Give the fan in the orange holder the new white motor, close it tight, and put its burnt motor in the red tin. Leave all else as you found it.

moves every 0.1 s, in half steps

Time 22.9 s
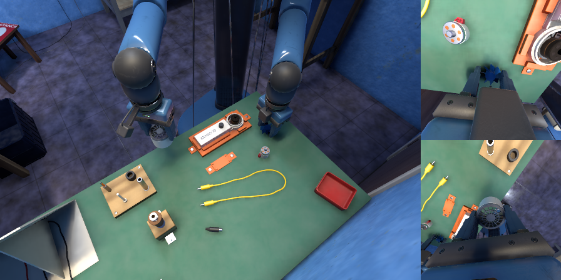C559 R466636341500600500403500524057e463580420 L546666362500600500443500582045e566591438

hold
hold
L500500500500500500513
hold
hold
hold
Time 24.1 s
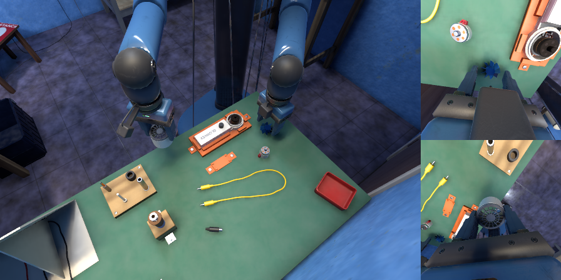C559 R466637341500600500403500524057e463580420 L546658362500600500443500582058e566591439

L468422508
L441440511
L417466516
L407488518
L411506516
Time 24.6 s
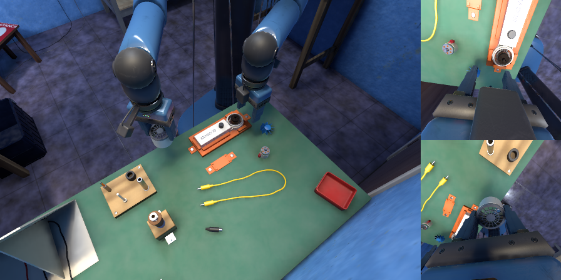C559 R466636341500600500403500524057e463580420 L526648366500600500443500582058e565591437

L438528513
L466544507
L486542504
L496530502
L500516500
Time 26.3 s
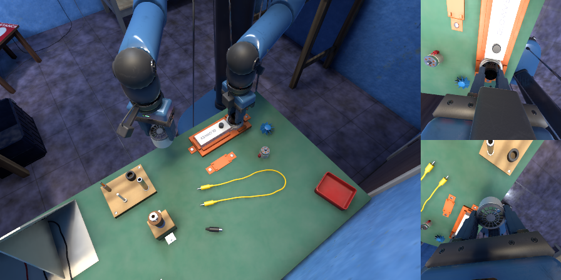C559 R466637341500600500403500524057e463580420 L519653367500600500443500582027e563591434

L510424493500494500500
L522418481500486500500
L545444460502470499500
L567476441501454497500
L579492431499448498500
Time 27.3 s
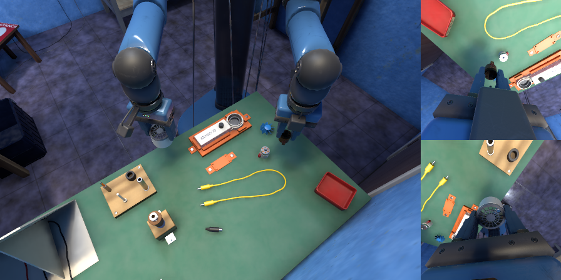C559 R466636341500600500403500524057e463580421 L553639338500600501402499519027e563589418

L578500429499446498500
L579500431497446499500
L579498431498448501500
L579498431500448500500
L579502431499448498500
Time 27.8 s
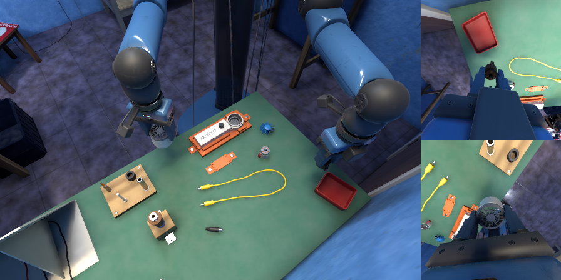C559 R466636341500600500403500524057e463580421 L575639318499600501405500469027e568582400

L574508436499452498500
L556524450499462498500
L538538467499474498500
L519538485
L506528495498496501500
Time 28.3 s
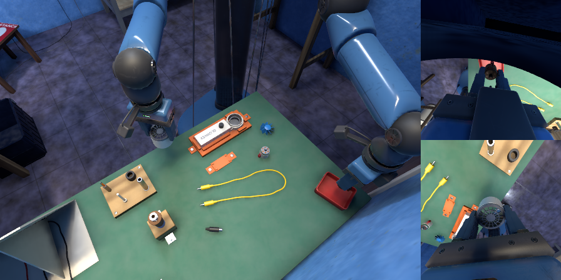C559 R466637341500600500403500524057e463580420 L587647308500600501416500445027e574574386

L498516501
hold
hold
hold
hold
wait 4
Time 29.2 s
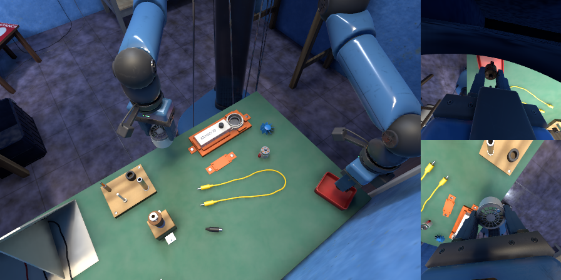C559 R466636341500600500403500524057e463580420 L587648308500600500417500445027e574574386

L500518500
L502538499
L502544499
L500540500
L500530500
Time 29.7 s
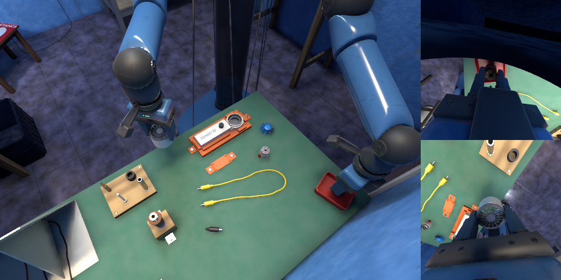C559 R466637341500600500403500524057e463580420 L587657308500600500417500445027e575572382

L500516500
L500508500
hold
hold
L501500502500500500519
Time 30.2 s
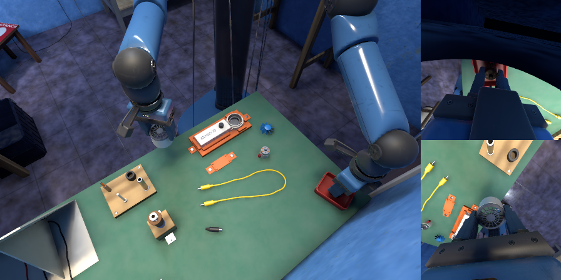C559 R466636341500600500403500524057e463580420 L587660308500600500416500445027e575570381

hold
hold
L498498501
L498494501
L500472500
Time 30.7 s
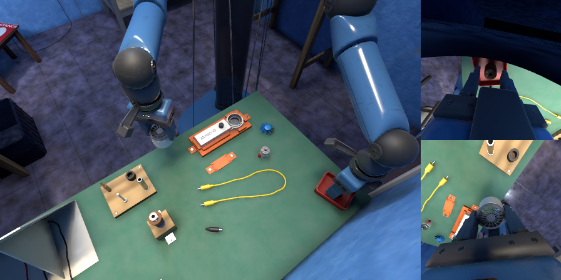C559 R466637341500600500403500524057e463580420 L587659308500600500416500445046e575571381

L495448502500496500500
L472440520500476500500
L445444538500452500500
L425464552500432500500
L411488560502420499500
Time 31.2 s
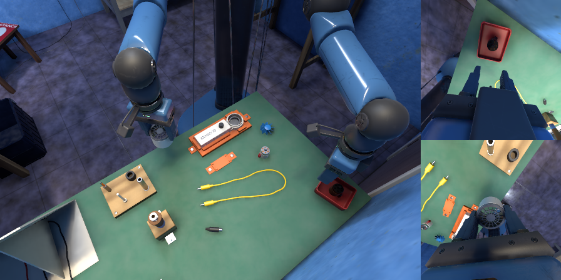C559 R466636341500600500403500524057e463580420 L574646317500600499445500417046e569580395

L406500563502416499500
L407502562500416500500
L407502562501416502500
L411500560501418502500
L421500554500428500500
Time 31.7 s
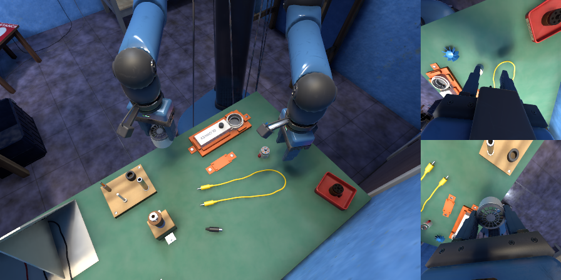C559 R466636341500600500403500524057e463580420 L549646333501600500520500402046e562587411

L433504546500440500500
L458514528501460502500
L480522514501480502500
L494514505
hold
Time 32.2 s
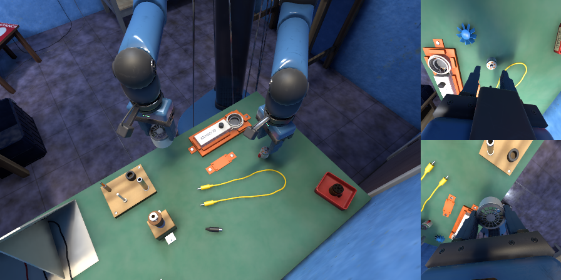C559 R466637341500600500403500524057e463580420 L540649339500600500544500410046e560588416

hold
L500500500
L500502500
L502516499
L502532499
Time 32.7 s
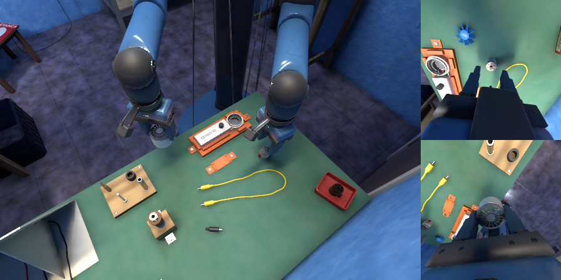C559 R465636341500600500403500524057e463580420 L541652339500600500544500410046e560588416

L502540499
L500538500
L501530502
L501522502
hold
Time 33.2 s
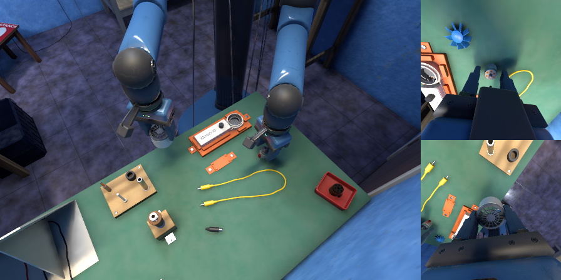C559 R466636341500600500403500524057e463580420 L541660339500600500544500410046e560588415

L500502500
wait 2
L501500502500500500460
L501500502500500500460
L500498500500500500460
hold
L498500501500500500460
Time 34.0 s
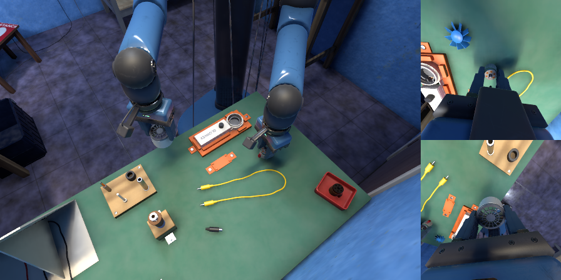C559 R466636341500600500403500524057e463580420 L541660339500600500544500410028e560588415

L498500501500500500471
L500496500
L500478500
L499456503
L495432509
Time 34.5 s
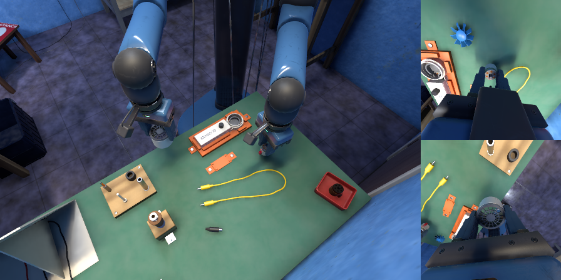C559 R466637341500600500403500524057e463580420 L541654339500600500544500410027e560588416

L486416517500498500500
L471426537500494500500
L458446557500492500500
L448468570502490499500
L444488576502490499500
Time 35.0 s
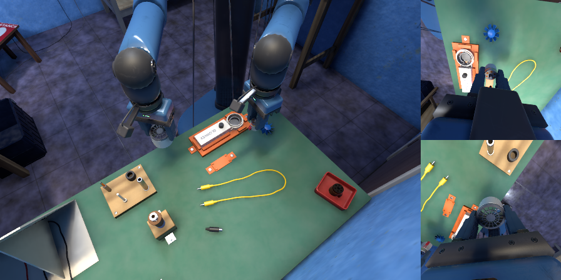C559 R466636341500600500403500524057e463580420 L530638353501600500550499413027e561590425

L444502574501490502500
L446510571501490502500
L459524554503492501500
L474534534500494500500
L488534517
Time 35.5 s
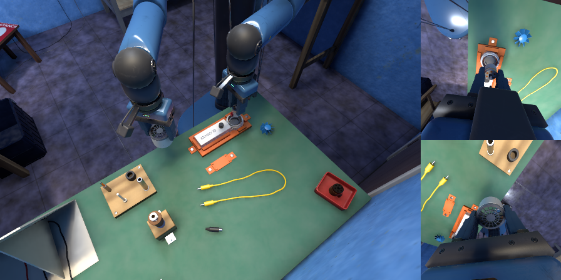C559 R466636341500600500403500524057e463580420 L519644367501600500556499417027e563591434

L496528506
hold
L500504500
hold
hold
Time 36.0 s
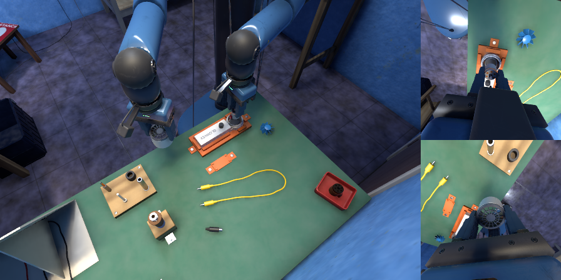C559 R466636341500600500403500524057e463580420 L519647367500600500556500417027e563591434

L501516502
L501534502
L500536500501502502500
L500530500
L500522500500500500500
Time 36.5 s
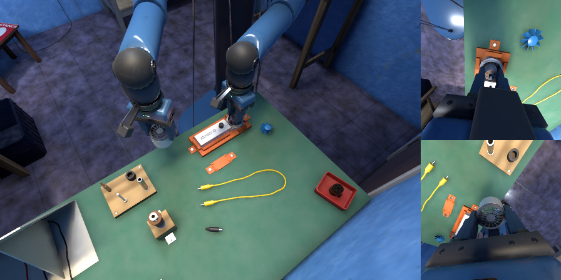C559 R466636341500600500403500524057e463580420 L519655368500600500555500417028e563591434

L500516500
L500510500
hold
hold
L500500500500500500533
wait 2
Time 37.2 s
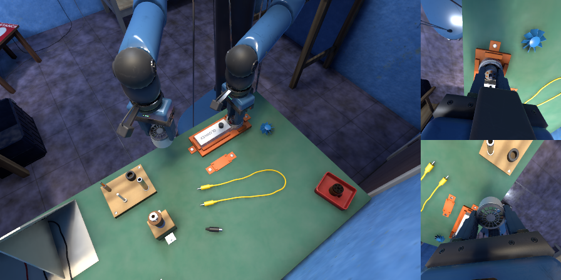C559 R466636341500600500403500524057e463580420 L519657368500600500555500417027e563591434

hold
hold
hold
hold
hold
L500486500
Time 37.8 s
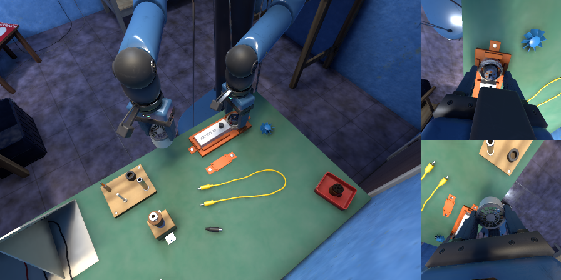C559 R466636341500600500403500524057e463580420 L519657368500600500555500417060e563591434

L500462500
L521450497
L553452491
L581466485
L595484483
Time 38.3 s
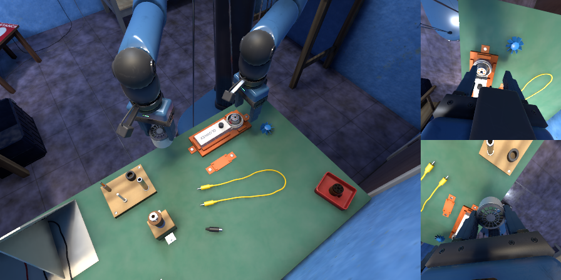C559 R465636341500600500403500524057e463580420 L529646365500600500555500417060e565591437

L592506485
L575522486
L549530491
L521532497
L505524498
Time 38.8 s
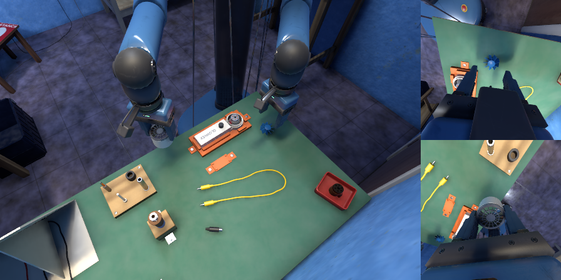C559 R466636341500600500403500524057e463580420 L546651362500600500555501417060e566591440

L500510500
hold
hold
hold
L502520499
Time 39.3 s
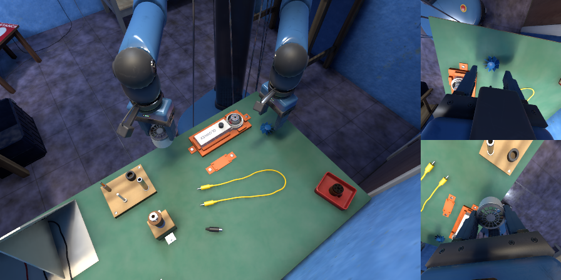C559 R466636341500600500403500524057e463580420 L546653362500600500555500417060e566591440

L502540499
L500546500
L500544500
L500536500
L500524500
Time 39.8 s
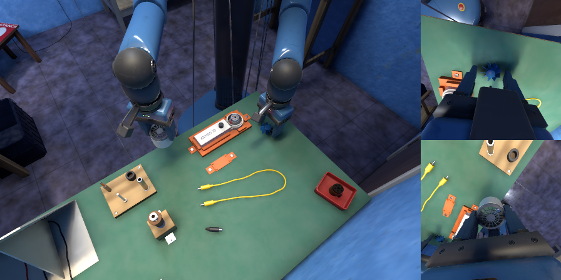C559 R466636341500600500403500524057e463580420 L547664362500600500555500417060e566591438

L500512500
hold
hold
hold
L500500500500500500482
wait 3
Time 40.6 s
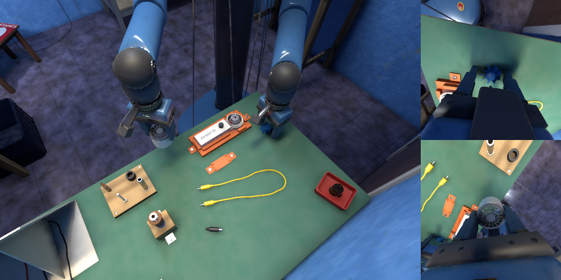C559 R466636341500600500403500524057e463580420 L547666362500600500555500417060e566591438

hold
hold
hold
hold
L500484500500500500497
L500458500
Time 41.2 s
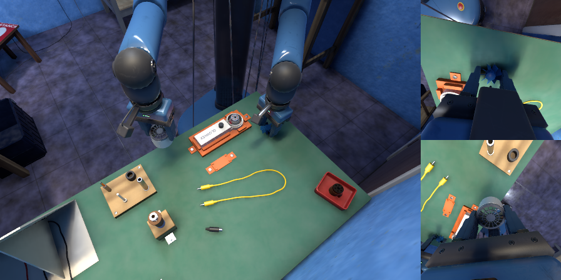C559 R466636341500600500403500524057e463580420 L547664362500600500555500417045e566591438

L490434502
L475416507
L449426512
L419458515
L408484515
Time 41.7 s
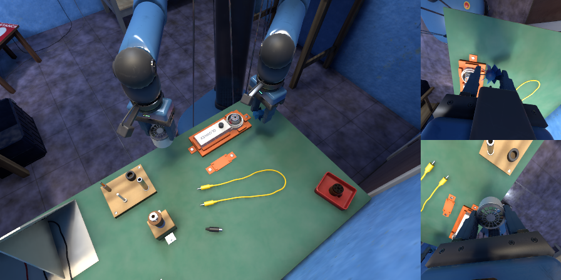C559 R466636341500600500403500524057e463580420 L535647364500600500555500417045e566591438

L415496517
L433500513
L453500508
L471500504
hold
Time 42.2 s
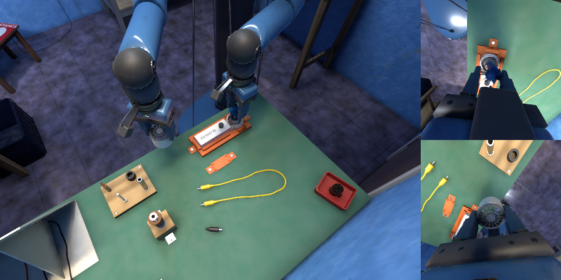C559 R465636341500600500403500524057e463580420 L519646367500600500555500417045e563591434

hold
hold
hold
L501514502
L501528502
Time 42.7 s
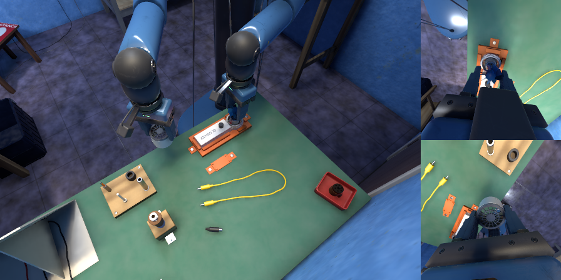C559 R466636341500600500403500524057e463580420 L519649368500600500555500417045e563591434

L501528502
L501522502
L501518502
L500514500
L500508500
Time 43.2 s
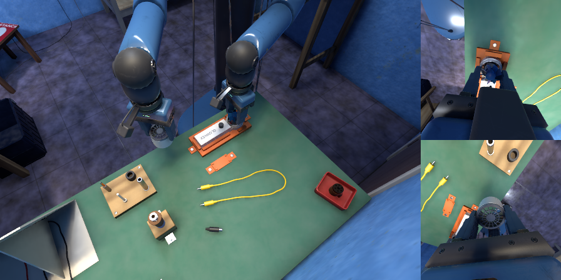C559 R466636341500600500403500524057e463580420 L519654368500600500555500417045e563591434

hold
hold
L500500500500500500514
hold
hold
hold
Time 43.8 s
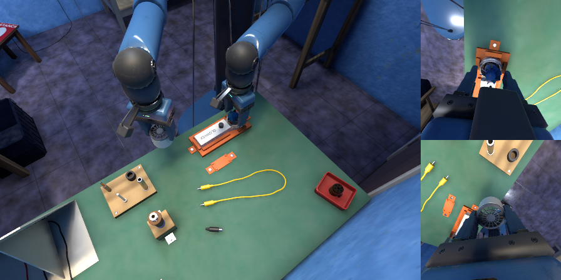C559 R466636341500600500403500524057e463580420 L519655368500600500555500417059e563591434

L500494500
L500474500
R506500504500498500500 L503450501
R534500517500490500500 L521430503
R566502534500482500500 L547424507
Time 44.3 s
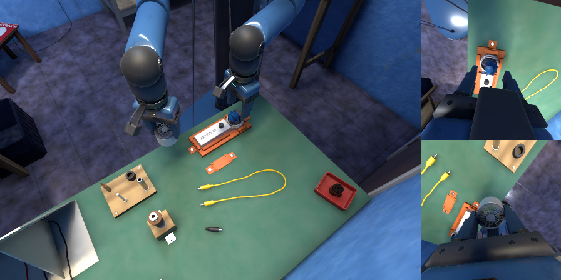C559 R471637343500600500402500519057e464580422 L522642368500600500555500417059e564591435

R586502544498476501500 L575448510
R598502550500472500500 L597478511
R600504551500472500500 L606494511
R599504549500472500500 L606498511
R598504550502472499500 L606500511
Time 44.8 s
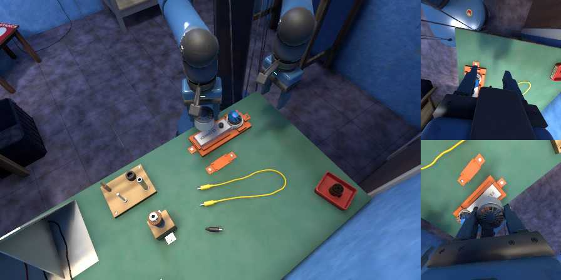C559 R498638357499600500400499493057e471584432 L549637371499600500555501417059e568590446

R595504549502472499500 L606502511
R586504544499476498500 L606502511
R574504537499480498500 L604500512
R557502529502484499500 L593500510
R540500519502488499500 L578500508
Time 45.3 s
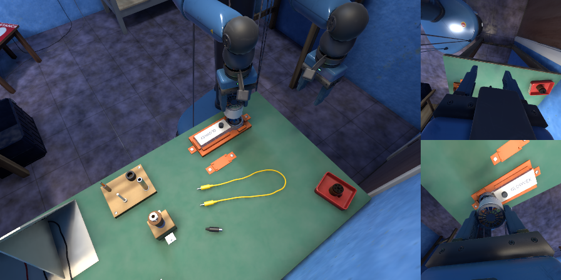C559 R518639367500600500404500473057e478585436 L576637374499600500555500417059e564590452

R519500509 L559500504
L541502503
L521502502
L507500501
hold
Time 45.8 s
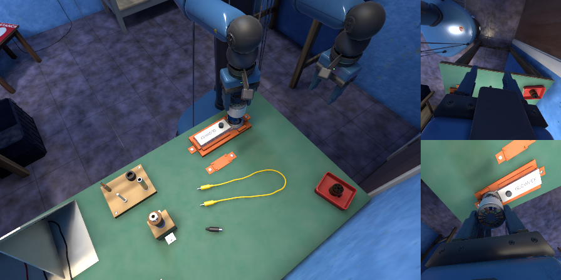C559 R519639367500600500404500472057e478585436 L584637374500600500555500417059e562590450

hold
R498522501
R498542501
R498546501
R500540500
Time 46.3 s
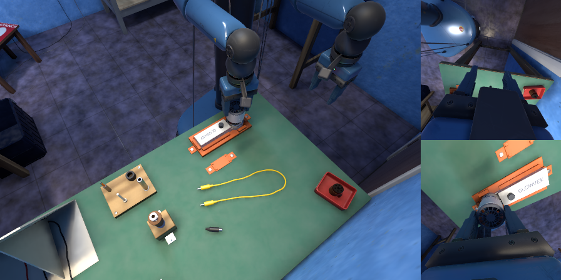C559 R519647368500600501404500472057e478585436 L584637374500600500555500417059e562590450

R500530500
R500520500
R500510500
hold
hold
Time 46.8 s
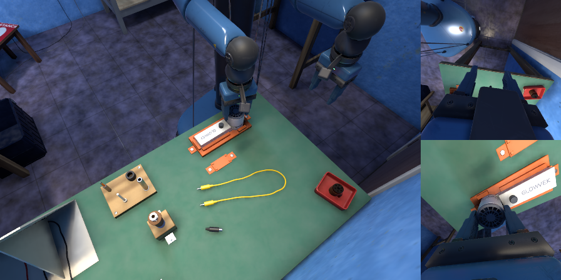C559 R519651368500600500404500472057e478584436 L584637374500600500555500417059e562590450

R500500500498546501500
R500500500498592501500
R500500500498606501500
R500500500498606501500
R498500501498608501500
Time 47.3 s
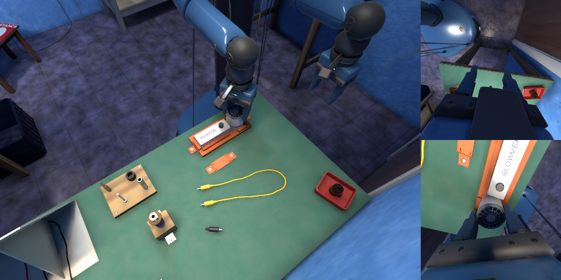C559 R519651368500600500416500554057e478585436 L584637374500600500555500417059e562590450

R498500501500608500500
R498500501500608500500
R500500500500608500500
R500500500500608500500
R500500500500608500500
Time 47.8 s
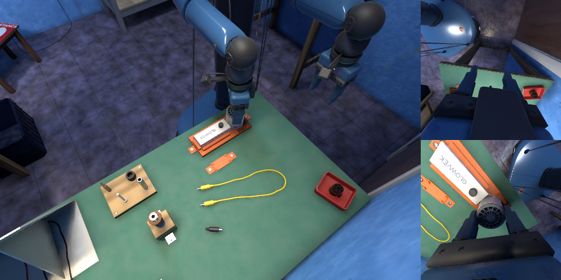C559 R519651368500600500503500600057e478585436 L584637374500600500555500417059e562590450

R500500500500608500500
R500500500500608500500
R500500500500608500500
R500500500500606500500
R500500500500608500500
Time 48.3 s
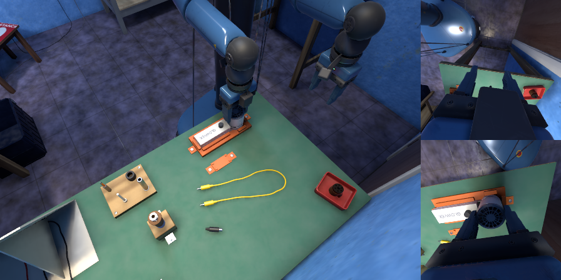C559 R519652368500600500587500549057e478585436 L584637374500600500555500417059e562590450

R500500500500608500500
R500500500500608500500
R501500502500608500500
R501500502500608500500
R500500500500608500500
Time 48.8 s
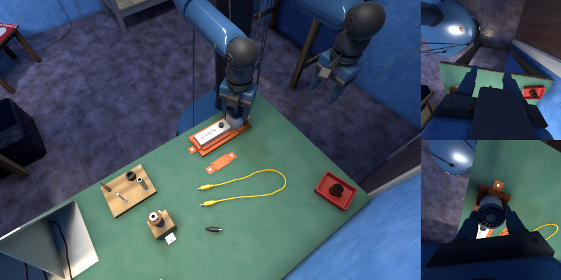C559 R519652368500600500587500450057e478584436 L584637374500600500555500417059e562590450

R498500501500608500500
R498500501500608500500
R500500500500608500500
R500500500500608500500
R500500500500608500500
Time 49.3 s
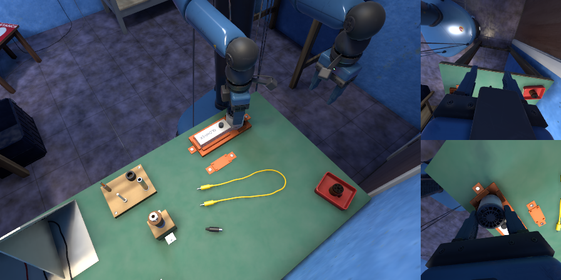C559 R519652368500600500502500400057e478584436 L584637374500600500555500417059e562590450

R500500500500608500500
R500500500498608501500
R500500500500600500500
R500500500500562500500
R500500500498522501500
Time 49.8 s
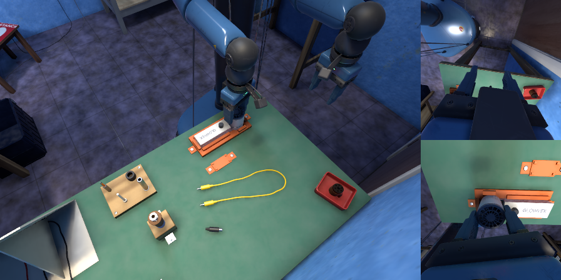C559 R519652368500600500430500428057e478584436 L584637374500600500555500417059e562590450

hold
hold
R500500500500500500510
R500500500500500500509
hold
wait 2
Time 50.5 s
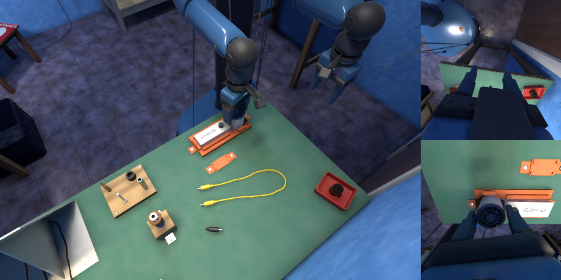C559 R519652368500600500430500429066e478585436 L584637374500600500555500417059e562590450

hold
R500500500500492500500
R500500500500454500500
R500498500500414500500
R500498500500396500500
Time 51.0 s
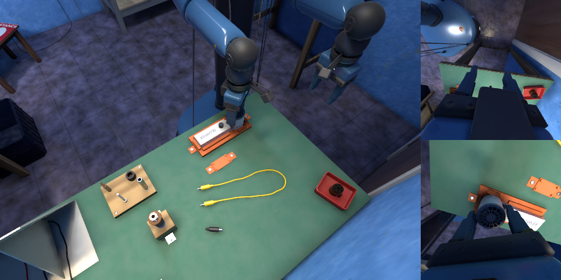C559 R519652368500600500467500406066e478585436 L584637374500600500555500417059e562590450

R498500501500392500500
R498500501500392500500
R500500500500392500500
R500500500500392500500
R500498500500392500500
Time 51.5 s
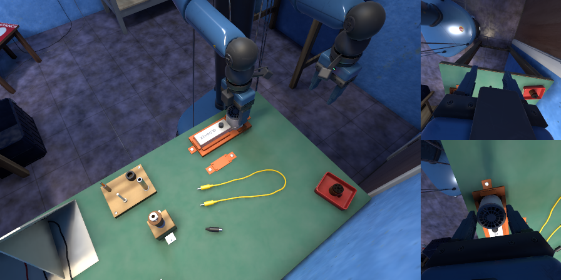C559 R519652368500600500564500423066e478585436 L584637374500600500555500417059e562590450

R500498500500392500500
R500500500500392500500
R500500500500390500500
R500500500500392500500
R501500502500392500500
